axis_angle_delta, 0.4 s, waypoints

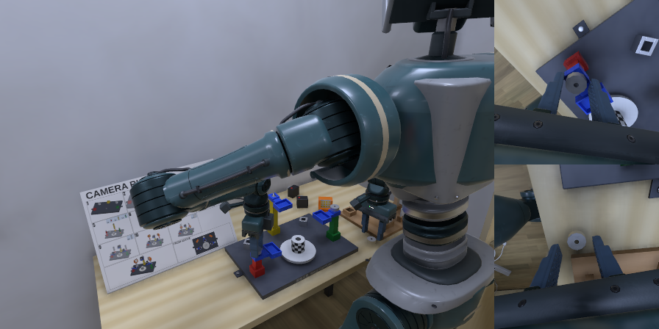R 226 -152 40, 0 0 -100, 99 12 0, 44. L 299 242 105, 0 4 -100, 67 -74 -2, 35. Base. Camera -294 572 662, 81 -43 -40, -49 -87 -6

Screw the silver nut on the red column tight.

right position: 0.0 0.0 0.0
left position: 0.0 0.0 0.0; rotation: -0.02 -0.02 1.00 6.7
base: 0.0 0.0 0.0
